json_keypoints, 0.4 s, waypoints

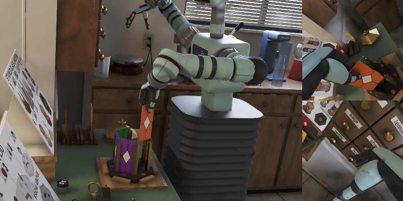R 346 -226 448, 0 0 -100, 100 0 0, 81, tips 13 -10 103, 18 89 104, 3 90 105. L 437 452 262, -3 -1 -100, -37 93 0, 0, tips 13 -35 104, 17 -47 105, 3 -45 104. Base. Camera 745 1551 649, -26 -92 -30, -96 24 11
{"right": {"points": [346.2, -225.5, 568.1, 295.9, -225.6, 448.1, 396.5, -225.6, 448.1], "thumb": [12.6, -10.4, 103.3], "index": [17.8, 89.0, 104.3], "middle": [3.4, 89.6, 105.3]}, "left": {"points": [441.0, 453.0, 381.7, 433.8, 461.4, 261.8, 441.1, 442.8, 261.7], "thumb": [13.1, -34.7, 104.2], "index": [17.5, -46.8, 104.6], "middle": [3.0, -44.9, 104.0]}, "base": [0.0, 0.0, 0.000]}

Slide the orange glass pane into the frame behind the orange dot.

{"right": {"points": [345.9, -225.8, 568.1, 295.6, -225.7, 448.1, 396.2, -225.7, 448.2], "thumb": [12.6, -10.3, 103.3]}, "left": {"points": [441.3, 453.7, 307.5, 433.9, 461.6, 187.6, 441.2, 442.9, 187.6], "thumb": [13.4, -43.0, 101.2], "index": [17.2, -42.7, 103.1], "middle": [3.5, -41.1, 102.4]}, "base": [0.0, -0.1, 0.000]}
